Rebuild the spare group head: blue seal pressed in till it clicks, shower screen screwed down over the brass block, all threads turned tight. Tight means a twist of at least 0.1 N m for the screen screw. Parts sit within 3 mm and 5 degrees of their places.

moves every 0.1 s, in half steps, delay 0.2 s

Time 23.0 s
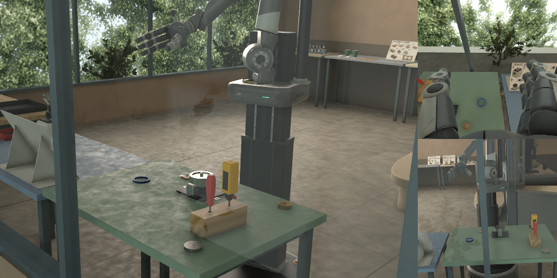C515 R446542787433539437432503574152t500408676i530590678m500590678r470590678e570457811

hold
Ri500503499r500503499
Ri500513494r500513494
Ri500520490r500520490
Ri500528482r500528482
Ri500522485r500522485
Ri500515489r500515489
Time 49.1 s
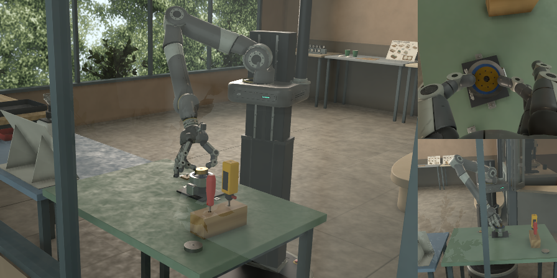C515 R495652725523581445410496456042t500465658i530599675m500530661r470595676e466516818

R503502500503500502500
R504500498508500503500
R502498497509500504500
R501496498506500505500
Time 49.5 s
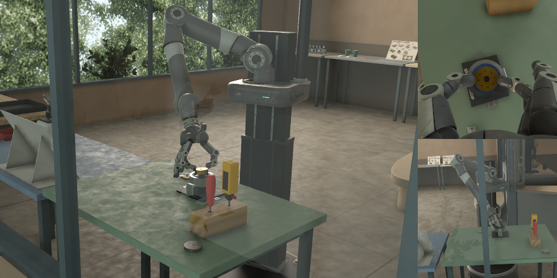C515 R495652725522582447410496456042t500465658i530599675m500530661r470595676e466515817

R501494498505500504500
R501496498505500504500
hold
hold
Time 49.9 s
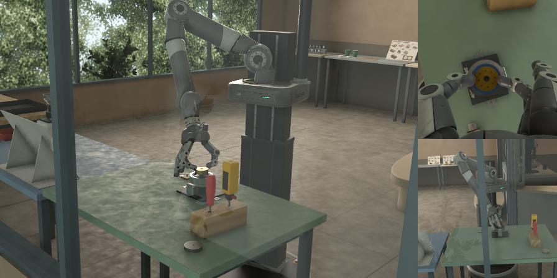C515 R496652725520585451410496456042t500465658i530599675m500530661r470595676e468509808

R499500502
R499502502
R500504500
hold
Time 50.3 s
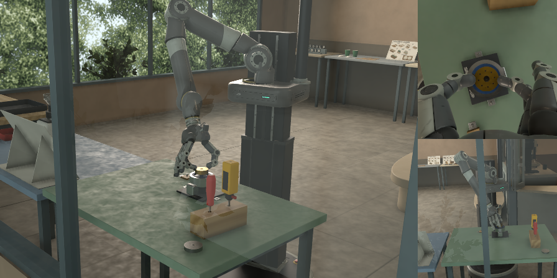C515 R496652725519585451410495456042t500465658i530599675m500530661r470595676e469508806

R500500500
R500500500
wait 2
R500504500
R500508500
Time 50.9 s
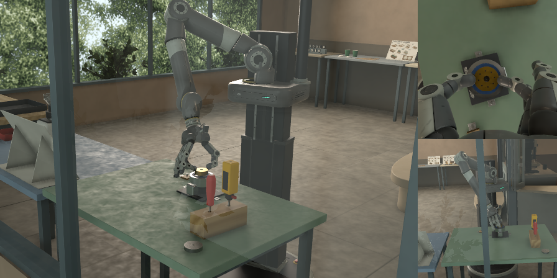C515 R496653725519585451410495456042t500465658i530599675m500530661r470595676e468509806

R500510500
R500510500
R500510500
R500506500
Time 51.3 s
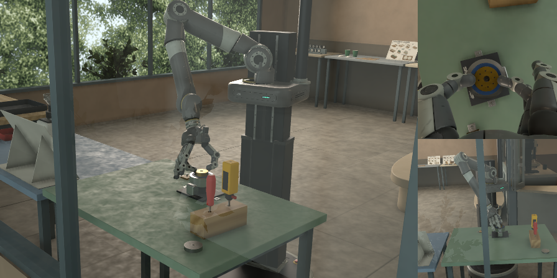C515 R496655724519585451410495456042t500465658i530599675m500530661r470595676e467510805

R500502500
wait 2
R500504500t500504498m500493497
Rt500501500m500499500
R500502500t500499502m500502500
Rt500497505m500503500
Rt500496507m500505500
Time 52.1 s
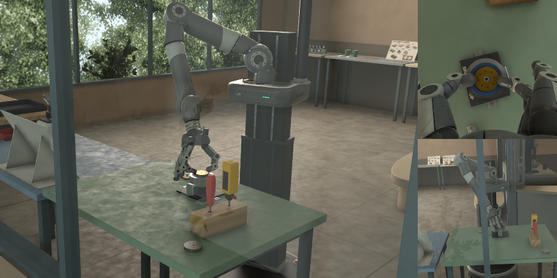C515 R496656724519585451410495456042t500464658i530599675m500530661r470595676e467511805

Rt500495509i500507496m500508506r500508496
Rt500493508i500514491r500517491
Rt500492506i500514491m500504504r500517490
Rt500490504i500514490r500516489
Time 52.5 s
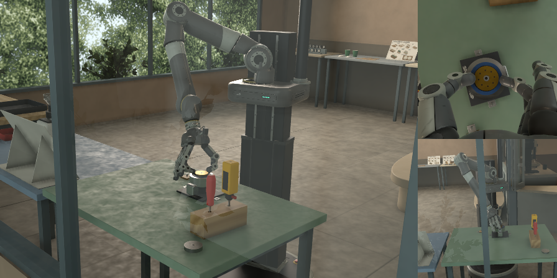C515 R495655725520585452410496456049t500464663i530602673m500537664r470599674e467511805

Rt500493501i500513490r500514489
Rt500492501i500511491r500512491
Rt500493499
R506506499t500492500
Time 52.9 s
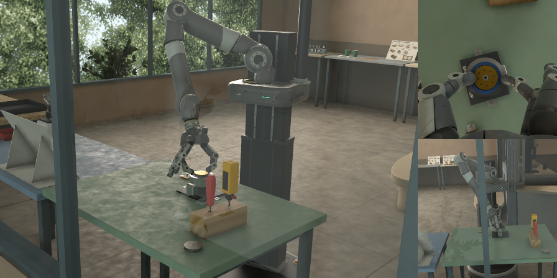C515 R495655725520585452410496456052t500464663i530619662m500539666r470619662e467511805

hold
R504494498
R502476494
R492468471500502500500t500499502r500500499
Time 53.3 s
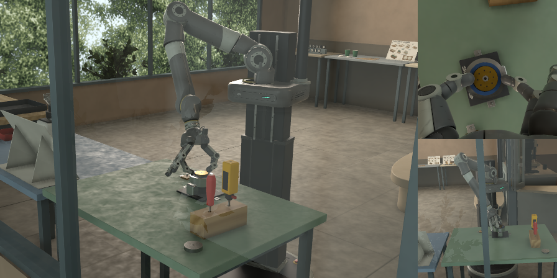C515 R495655724520585452410496456054t500461661i530624657m500539666r470624657e467511805

R480474437502504501500t500502501
R470486410504504501500r500501499
R467494398504504501500t500502500r500505496
R467496398502504501500r500505496
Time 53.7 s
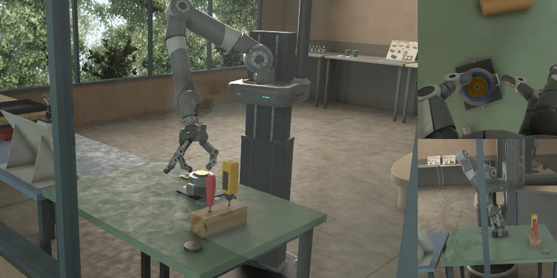C515 R492650715518586452409496458058t500458664i530624657m500539666r470621660e470506800

R467498398502504501500r500503497
R467498398503504502500
R467498395502504504500
R465498396502506504500r500503497
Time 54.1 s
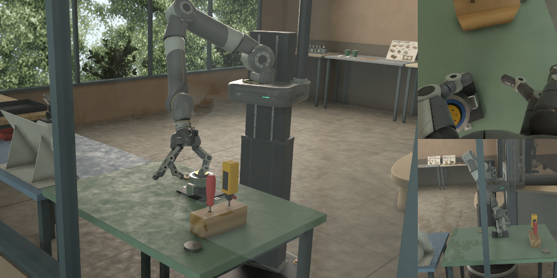C515 R486649695517587454408497460057t500459664i530624657m500539666r470625657e472508782

R466498399503506502500
R467496398
R468496396500504503500
R470498397502506504500
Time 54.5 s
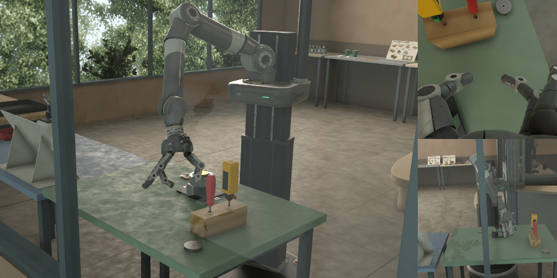C515 R477649669515588456407497463056t500459663i530624657m500539666r470622659e477512765

R477500398502506504500
R484500398502504504500
R491500398503504502500
R506502399500504503500
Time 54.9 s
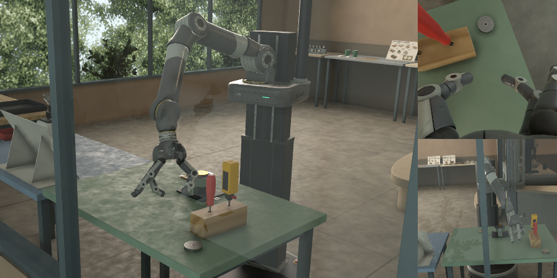C515 R472649649513589457406497466056t500459664i530624657m500539666r470623659e483520748

R522504401500504503500
R536504412500504503500r500503497
R552506421
R559512432500502503500
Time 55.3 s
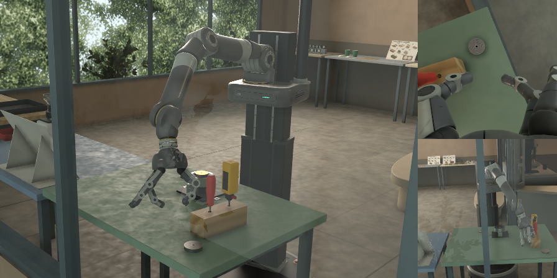C515 R474649624511590459405497469056t500459664i530624657m500539666r470623659e494533733

R556522442
R546534455
R530546470
R516546482
